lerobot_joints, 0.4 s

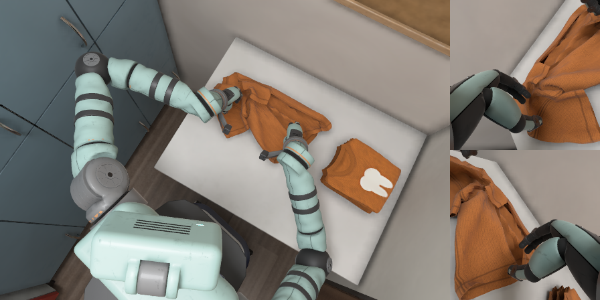R joints 49 13 -35 100 53 -105 62, 515 16 87, 2 0 -100, 90 44 2, 32, tips 13 17 105, 17 62 106, 3 62 105. L joints 59 69 -61 127 67 -90 105, 474 213 96, -1 0 -100, -100 -5 1, 33, tips 13 -16 104, 17 -62 105, 4 -62 105. Torso joints 232. Base. Camera 174 -37 1146, 17 16 -97, 68 -74 0
{"right_j1.pos": 49.2, "right_j2.pos": 13.2, "right_j3.pos": -35.2, "right_j4.pos": 100.5, "right_j5.pos": 52.8, "right_j6.pos": -105.2, "right_j7.pos": 61.7, "right_grip.pos": 40, "right_thumb_x.pos": 12.8, "right_thumb_y.pos": 17.2, "right_thumb_z.pos": 104.5, "right_index_x.pos": 17.5, "right_index_y.pos": 61.7, "right_index_z.pos": 105.8, "right_middle_x.pos": 3.4, "right_middle_y.pos": 61.8, "right_middle_z.pos": 104.7, "left_j1.pos": 59.3, "left_j2.pos": 69.0, "left_j3.pos": -60.5, "left_j4.pos": 126.5, "left_j5.pos": 67.3, "left_j6.pos": -90.4, "left_j7.pos": 104.9, "left_grip.pos": 41, "left_thumb_x.pos": 12.7, "left_thumb_y.pos": -16.4, "left_thumb_z.pos": 104.3, "left_index_x.pos": 17.3, "left_index_y.pos": -61.9, "left_index_z.pos": 105.2, "left_middle_x.pos": 3.5, "left_middle_y.pos": -61.6, "left_middle_z.pos": 105.3, "t1.pos": 232.5, "forward.pos": 0.0, "left.pos": 0.0, "turn_left.pos": 0.0}

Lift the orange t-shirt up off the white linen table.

{"right_j1.pos": 46.4, "right_j2.pos": 12.0, "right_j3.pos": -38.8, "right_j4.pos": 105.4, "right_j5.pos": 51.3, "right_j6.pos": -111.9, "right_j7.pos": 72.5, "right_grip.pos": 40, "right_thumb_x.pos": 12.7, "right_thumb_y.pos": 16.5, "right_thumb_z.pos": 104.6, "right_index_x.pos": 17.4, "right_index_y.pos": 61.7, "right_index_z.pos": 105.8, "right_middle_x.pos": 3.4, "right_middle_y.pos": 62.5, "right_middle_z.pos": 105.6, "left_j1.pos": 57.0, "left_j2.pos": 69.8, "left_j3.pos": -61.5, "left_j4.pos": 130.5, "left_j5.pos": 65.9, "left_j6.pos": -91.8, "left_j7.pos": 108.2, "left_grip.pos": 41, "left_thumb_x.pos": 12.7, "left_thumb_y.pos": -16.5, "left_thumb_z.pos": 104.3, "left_index_x.pos": 17.2, "left_index_y.pos": -61.9, "left_index_z.pos": 105.2, "left_middle_x.pos": 3.6, "left_middle_y.pos": -61.5, "left_middle_z.pos": 105.2, "t1.pos": 232.5, "forward.pos": 0.1, "left.pos": 0.1, "turn_left.pos": 0.0}
